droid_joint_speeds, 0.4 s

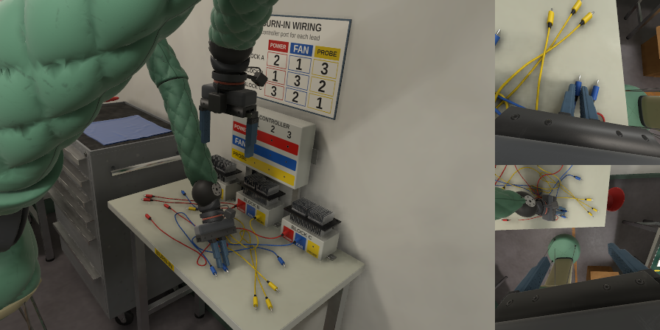R joints -19 137 34 132 128 -67 44, 530 -233 1220, 0 0 -100, 20 -98 0, 110. L joints 113 2 -146 110 -155 -7 -113, 606 -149 817, -11 -55 -83, -98 19 0, 11. Torso joints 682. Base. Camera 69 -782 1476, 64 66 -39, 74 -67 6

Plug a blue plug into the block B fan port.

[0.00, 0.00, 0.00, 0.00, 0.00, 0.00, 0.00, 0.00, 0.11, 0.05, 0.02, 0.09, 0.09, 0.09, 0.08, 1.00, 0.000, 0.000, 0.000, 0.000]
